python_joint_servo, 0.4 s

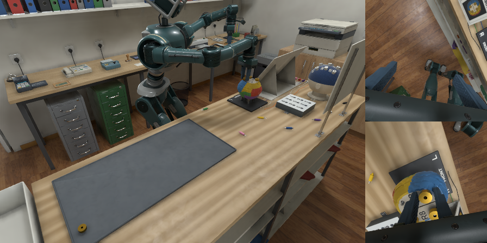R joints 91 6 -86 68 -90 95 -165, 520 11 166, 0 0 -100, -73 69 0, 30. L joints 121 72 -97 114 -71 107 -125, 368 331 284, 0 0 -100, 19 -98 0, 110. Torso joints 364. Base. Camera 545 -1214 642, -27 79 -56, 95 32 -2
right.servo_j([1.597, 0.110, -1.494, 1.185, -1.577, 1.652, -2.879])
right.gripper.move(0.030)
left.servo_j([2.117, 1.251, -1.685, 1.986, -1.245, 1.867, -2.177])
left.gripper.move(0.110)
torso.move(0.364)
base.move(0.000, 0.000, 0.000)

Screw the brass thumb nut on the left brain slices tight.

right.servo_j([1.597, 0.110, -1.494, 1.187, -1.577, 1.652, -2.327])
right.gripper.move(0.015)
left.servo_j([2.117, 1.252, -1.684, 1.987, -1.245, 1.867, -2.177])
